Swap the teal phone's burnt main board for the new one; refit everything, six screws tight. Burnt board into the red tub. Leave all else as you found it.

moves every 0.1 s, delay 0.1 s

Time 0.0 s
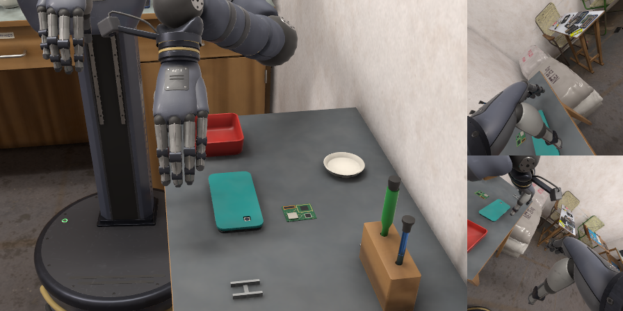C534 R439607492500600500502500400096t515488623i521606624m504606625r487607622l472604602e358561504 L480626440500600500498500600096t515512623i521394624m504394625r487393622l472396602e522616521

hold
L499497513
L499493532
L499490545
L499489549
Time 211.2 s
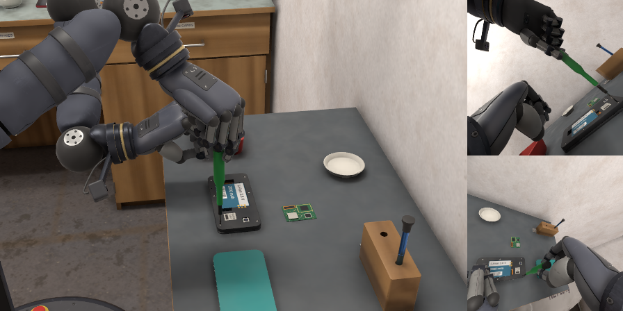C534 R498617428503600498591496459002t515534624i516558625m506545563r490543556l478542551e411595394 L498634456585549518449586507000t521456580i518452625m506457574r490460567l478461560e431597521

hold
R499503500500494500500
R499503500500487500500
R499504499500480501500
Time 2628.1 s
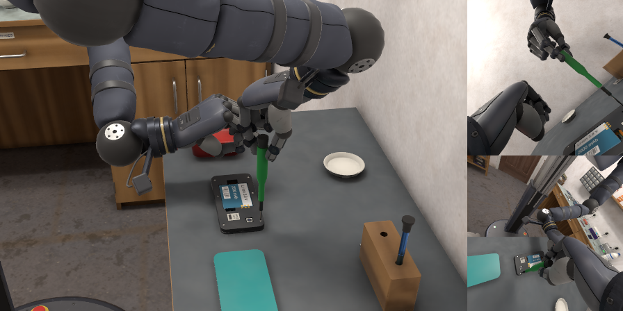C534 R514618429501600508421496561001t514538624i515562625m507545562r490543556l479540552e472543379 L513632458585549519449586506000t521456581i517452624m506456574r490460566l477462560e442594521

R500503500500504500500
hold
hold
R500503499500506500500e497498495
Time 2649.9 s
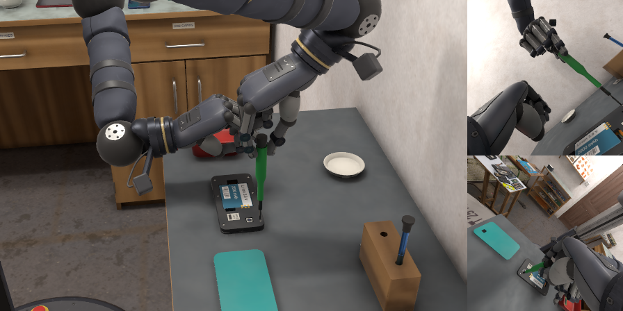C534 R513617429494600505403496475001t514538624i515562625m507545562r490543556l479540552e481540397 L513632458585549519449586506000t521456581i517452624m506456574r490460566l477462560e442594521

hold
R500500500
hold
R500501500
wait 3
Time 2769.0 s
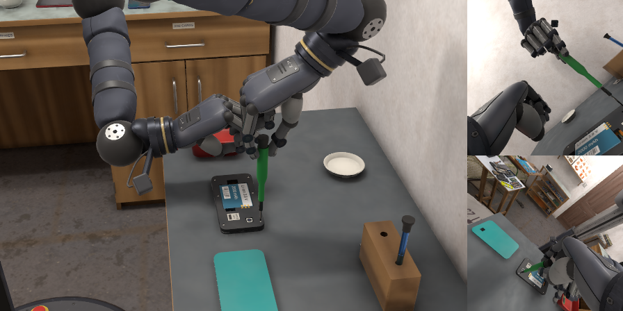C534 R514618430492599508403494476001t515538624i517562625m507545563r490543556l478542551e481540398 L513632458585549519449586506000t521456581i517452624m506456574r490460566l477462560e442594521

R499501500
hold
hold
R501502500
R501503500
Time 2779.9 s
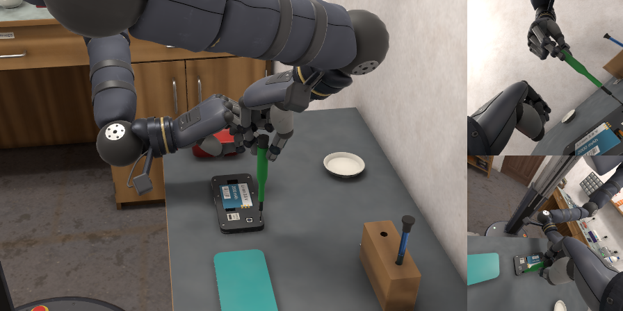C534 R514617429499599510417494556001t515538624i517562625m507545563r490543556l478542551e473541380 L513632458585549519449586506000t521456581i517452624m506456574r490460566l477462560e442594521

R500500500
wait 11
R500499501
hold
hold
R500500500
Rt505522491
hold
hold
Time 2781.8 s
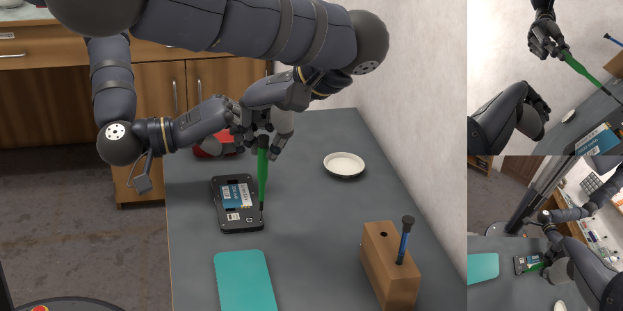C534 R514617429499599510417494556001t515538624i517562625m507545563r490543556l478542551e473542380 L513632458585549519449586506000t521456581i517452624m506456574r490460566l477462560e442594521

R500501500
R500503500
hold
hold
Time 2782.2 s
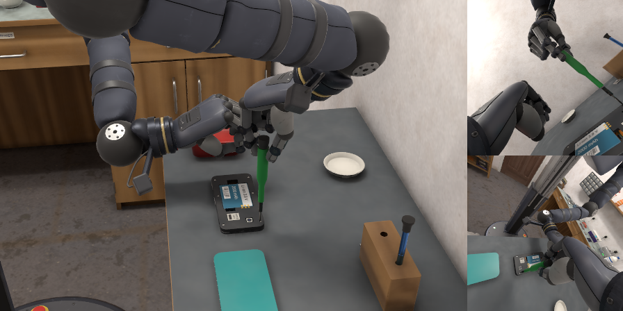C534 R514618429499599510417494556001t515538624i517562625m507545563r490543556l478542551e474542380 L513632458585549519449586506000t521456581i517452624m506456574r490460566l477462560e442594521

R499500500
R500498500
hold
hold
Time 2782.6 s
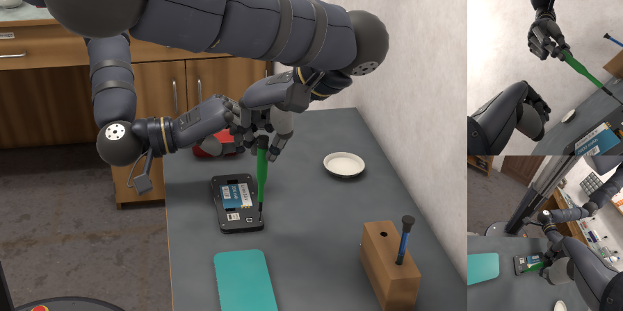C534 R514617429499599510417494556001t516538624i517562625m507545563r490543556l478542551e473542380 L513632458585549519449586506000t521456581i517452624m506456574r490460566l477462560e442594521

R500500501
hold
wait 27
R501499500
hold
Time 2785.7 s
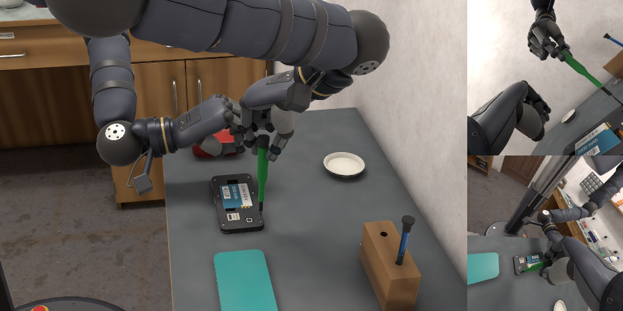C534 R514618429499599510417494556001t516538624i517562625m507545563r490543556l478542551e474542380 L513632458585549519449586506000t521456581i517452624m506456574r490460566l477462560e442594521

hold
hold
R499500501
hold
hold
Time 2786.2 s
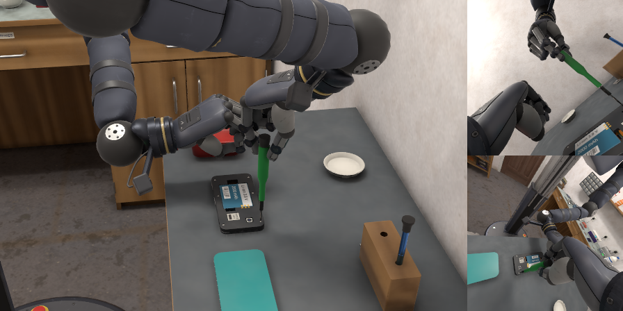C534 R514617429499599510417494556001t516538624i517562625m507545563r490543556l478542551e474542380 L513632458585549519449586506000t521456581i517452624m506456574r490460566l477462560e442594521

hold
R500501500
R500503500
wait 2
R500503499
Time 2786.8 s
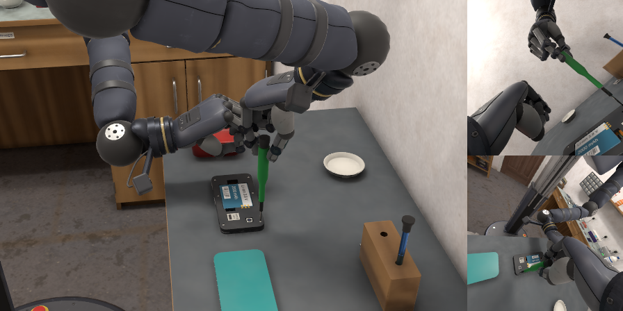C534 R514618429500599510417494556001t516538624i517562625m507545563r490543556l478542551e474542381 L513632458585549519449586506000t521456581i517452624m506456574r490460566l477462560e442594521

R501504499
R501505499t503521492
R500506499500501500500
R500506499499506500500
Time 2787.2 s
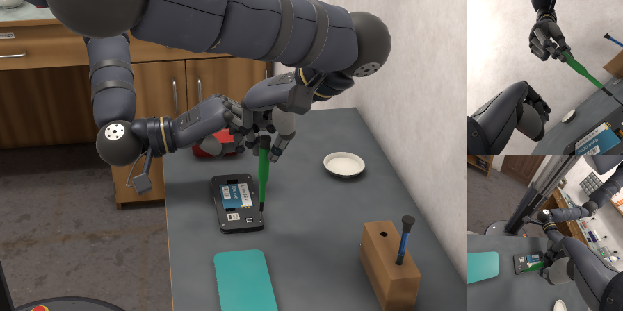C534 R515618429500599511418494556000t515538624i517562625m507545563r490543556l478542551e474542381 L513632458585549519449586506000t521456581i517452624m506456574r490460566l477462560e442594521

R500505498499511500500
R499505498500514500500
R499506497500514500500
R499505498
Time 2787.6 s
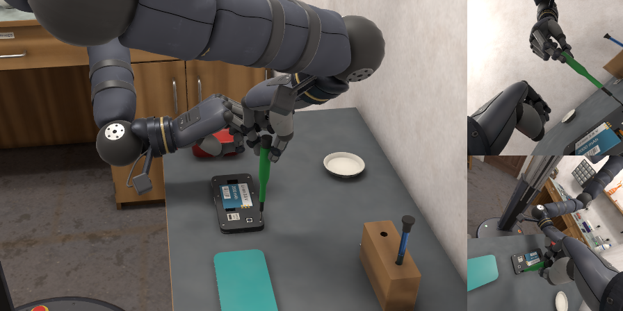C534 R515618429501599510427494568000t514538624i517562625m507545563r490543556l478542551e471543377 L513632458585549519449586506000t521456581i517452624m506456574r490460566l477462560e442594521

R499505499500503500500
Rt506522492
hold
R500505498499501500500
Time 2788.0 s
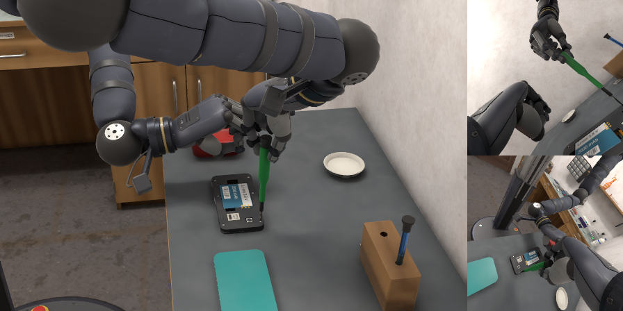C534 R515618429502599511431494572000t513538624i517562625m507545563r490543556l478542551e470543375 L513632458585549519449586506000t521456581i517452624m506456574r490460566l477462560e442594521

R499505497499506500500
R498506497499511501500e494498490
R498506498500514501500
R498505498500514500500t508522491
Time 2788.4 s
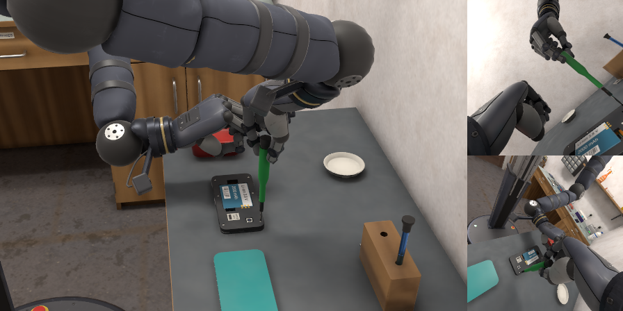C534 R514618429503599510439494579000t513538624i517562625m507545563r490543556l478542551e469542373 L513632458585549519449586506000t521456581i517452624m506456574r490460566l477462560e442594521

hold
R499505498500503500500
hold
hold
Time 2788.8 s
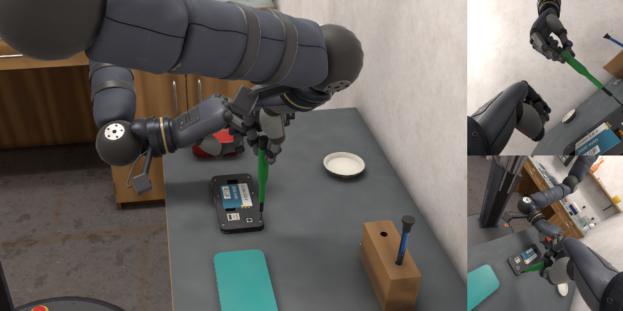C534 R514618428504599510447494585000t513538624i518562625m507545563r490543556l478542551e466542369 L513632458585549519449586506000t521456581i517452624m506456574r490460566l477462560e442594521

R499506499499506500500
R498506498499512500500
R498505497500514500500
R498505498500513501500
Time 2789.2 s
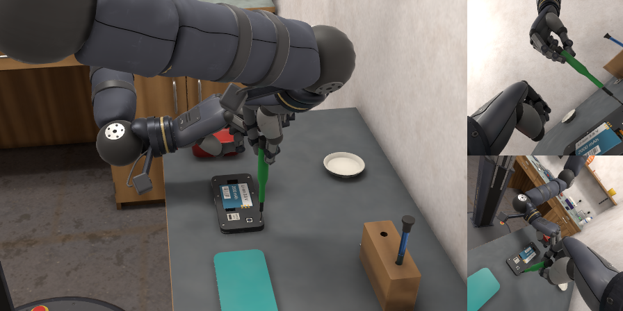C534 R514618428505599509457494590000t513538624i518562625m507545563r490543556l478542551e464542367 L513632458585549519449586506000t521456581i517452624m506456574r490460566l477462560e442594521

R499506499500509501500
hold
hold
hold
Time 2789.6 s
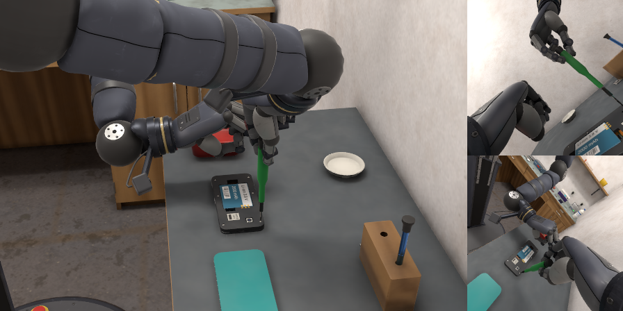C534 R514618428506599509466493594000t513538624i518562625m507545563r490543556l478542551e461542364 L513632458585549519449586506000t521456581i517452624m506456574r490460566l477462560e442594521

R498505498499506500500t509522491
R497505498499512500500
R497506498500514501500e491497490
R498506499500513501500
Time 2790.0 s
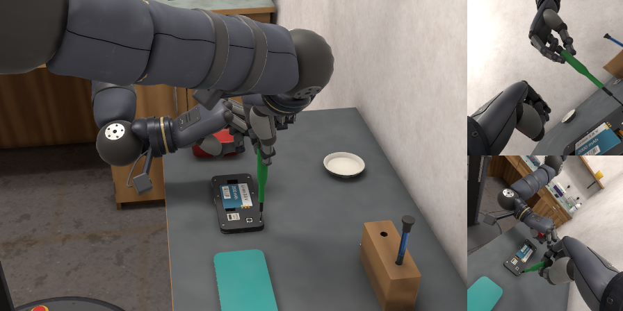C534 R513618428507599508479493597000t514538624i518562625m507545563r490543556l478542551e459541361 L513632458585549519449586506000t521456581i517452624m506456574r490460566l477462560e442594521

R499505499499509500500
hold
hold
R499506499500500501500
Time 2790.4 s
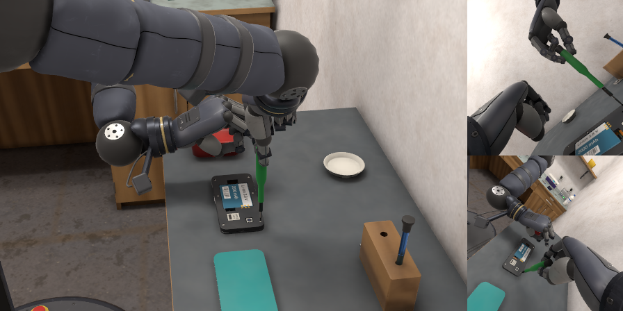C534 R513618428508599507486494599000t516538624i517562625m507545563r490543556l478542551e458540359 L513632458585549519449586506000t521456581i517452624m506456574r490460566l477462560e442594521

hold
hold
R500504499
R501502500
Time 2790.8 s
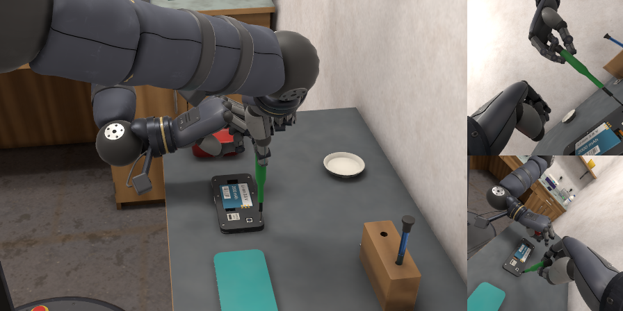C534 R513618428507599507486494599000t517538624i517562625m507545563r490543556l478542551e458540360 L513632458585549519449586506000t521456581i517452624m506456574r490460566l477462560e442594521

R502501501
R502500501
R501498500
R500496500t503522491
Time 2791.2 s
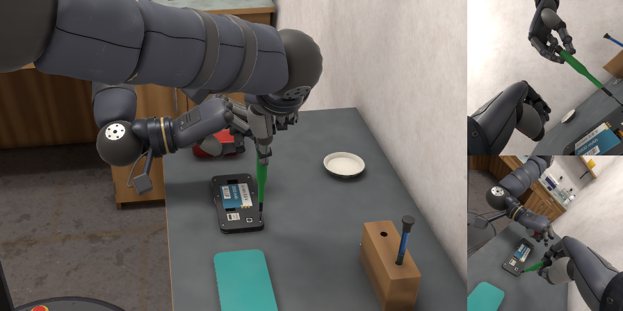C534 R514618428507600507486494599001t519538625i517562625m507545563r490543556l478542551e458540360 L513632458585549519449586506000t521456581i517452624m506456574r490460566l477462560e442594521

R499496501500500499500
R498498501499500498500
Rt500522491
R499501500
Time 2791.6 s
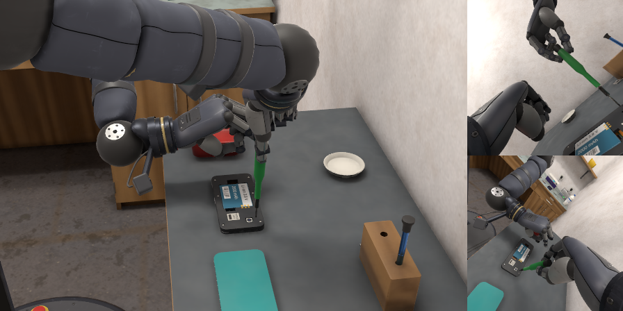C534 R513617428509599506486495599001t520538625i517562625m507545563r490543556l478542551e457539359 L513632458585549519449586506000t521456581i517452624m506456574r490460566l477462560e442594521

R500501500
R500501500
Rt499522491
hold
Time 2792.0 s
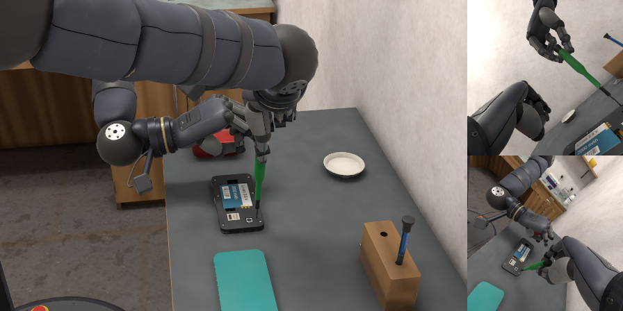C534 R513617428509599506486495599001t519538625i517562625m507545563r490543556l478542551e457539359 L513632458585549519449586506000t521456581i517452624m506456574r490460566l477462560e442594521

hold
hold
hold
hold
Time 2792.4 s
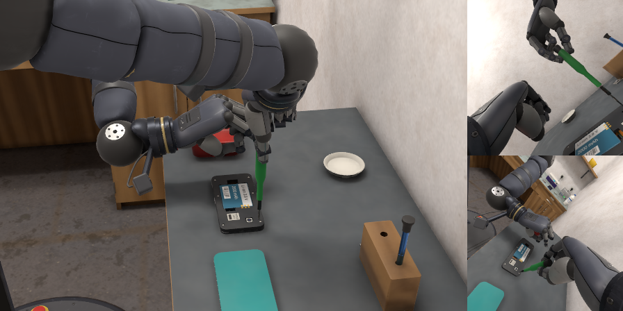C534 R513617428509599506486495599000t517538624i517562625m507545563r490543556l478542551e457539359 L513632458585549519449586506000t521456581i517452624m506456574r490460566l477462560e442594521

hold
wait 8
Rt500521491
hold
hold
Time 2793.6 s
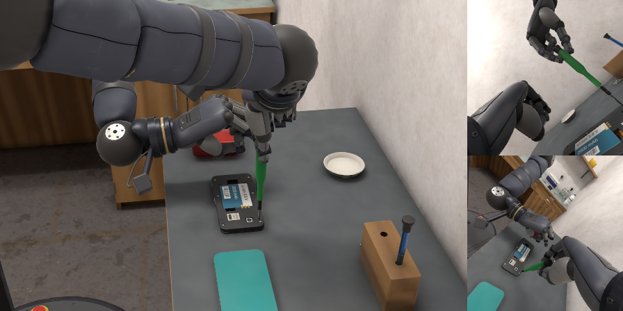C534 R513617428509599506486495599000t516538624i517562625m507545563r490543556l478542551e457539359 L513632458585549519449586506000t521456581i517452624m506456574r490460566l477462560e442594521

hold
hold
hold
Rt505521491
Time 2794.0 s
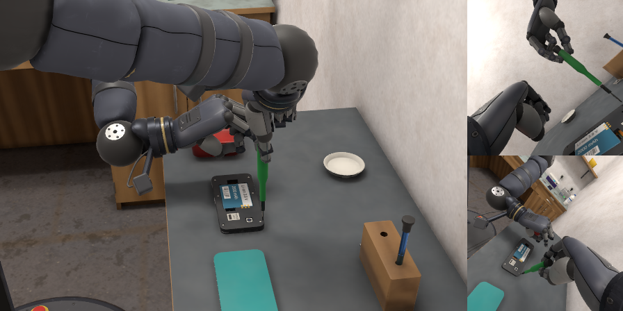C534 R513617428509599506486495599000t513538624i517562625m507545563r490543556l478542551e457539359 L513632458585549519449586506000t521456581i517452624m506456574r490460566l477462560e442594521

hold
hold
hold
hold
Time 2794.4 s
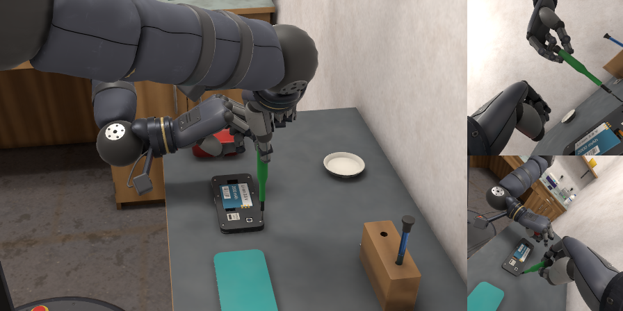C534 R513617428509599506486495599000t514538624i517562625m507545563r490543556l478542551e457539359 L513632458585549519449586506000t521456581i517452624m506456574r490460566l477462560e442594521

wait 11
Rt506521492
hold
hold
hold
hold
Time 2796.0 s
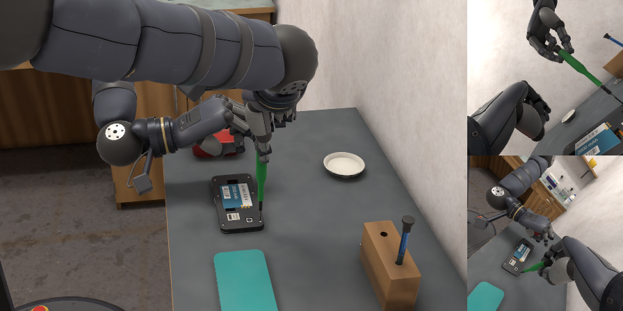C534 R513617428509599506486495599001t516538624i517562625m507545563r490543556l478542551e457539359 L513632458585549519449586506000t521456581i517452624m506456574r490460566l477462560e442594521

hold
hold
hold
Rt502522491
hold
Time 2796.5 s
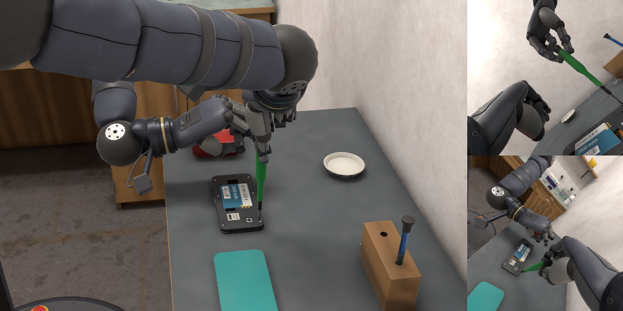C534 R513617428509599506486495599001t516538624i517562625m507545563r490543556l478542551e457539359 L513632458585549519449586506000t521456581i517452624m506456574r490460566l477462560e442594521

hold
hold
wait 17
R500500500501500500500
hold
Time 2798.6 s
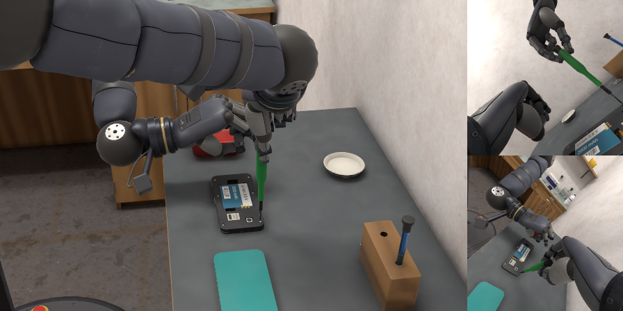C534 R513617428509599506486495599001t515538624i517562625m507545563r490543556l478542551e457539359 L513632458585549519449586506000t521456581i517452624m506456574r490460566l477462560e442594521

R500501500
hold
hold
hold
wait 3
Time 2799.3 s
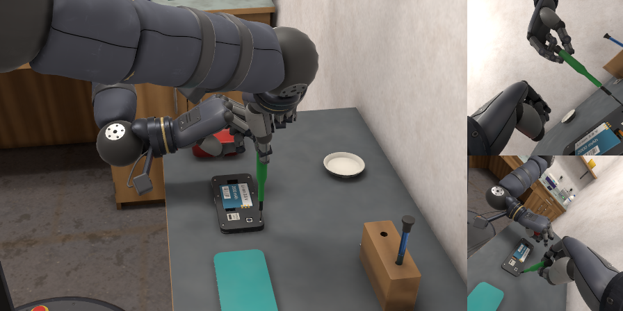C534 R513617428509599507486494599001t515538624i517562625m507545563r490543556l478542551e457540359 L513632458585549519449586506000t521456581i517452624m506456574r490460566l477462560e442594521

R500502501
R500504501
hold
hold
R499500499
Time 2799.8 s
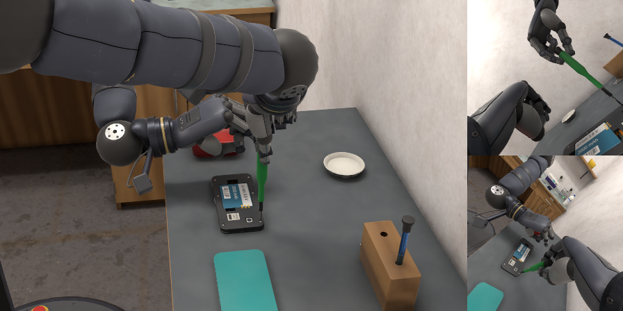C534 R513618429509599507486494599000t515538624i517562625m507545563r490543556l478542551e457540360 L513632458585549519449586506000t521456581i517452624m506456574r490460566l477462560e442594521

R499498499
hold
R500499501
hold
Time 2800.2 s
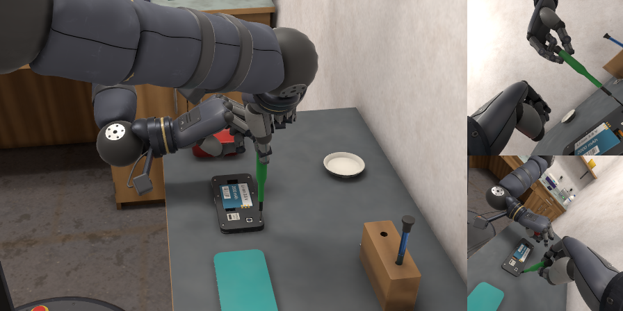C534 R513617428509599507486494599001t515538624i517562625m507545563r490543556l478542551e457540359 L513632458585549519449586506000t521456581i517452624m506456574r490460566l477462560e442594521

hold
R500500500
hold
hold
hold
R500500500
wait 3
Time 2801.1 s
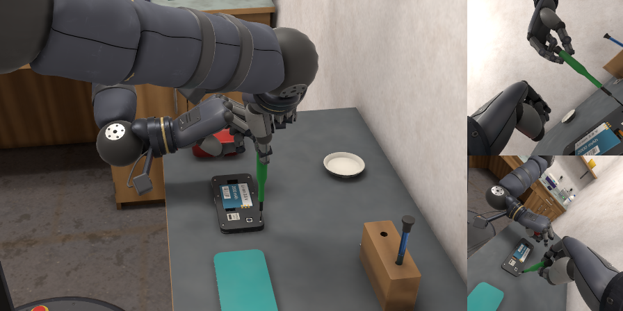C534 R513618429509599507486494599001t515538624i517562625m507545563r490543556l478542551e457540359 L513632458585549519449586506000t521456581i517452624m506456574r490460566l477462560e442594521

R499500500
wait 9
R500501500
R500502500
hold
hold
R500502499
R500503499
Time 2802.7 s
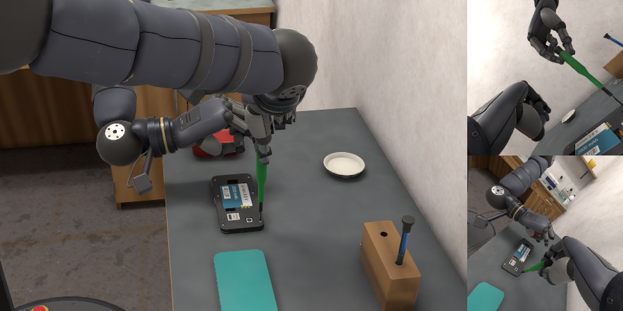C534 R513618428509599507486494599000t515538624i517562625m507545563r490543556l478542551e457540359 L513632458585549519449586506000t521456581i517452624m506456574r490460566l477462560e442594521

R500504499
R500505499500501500500
R499505499500506500500
R499505499500511500500
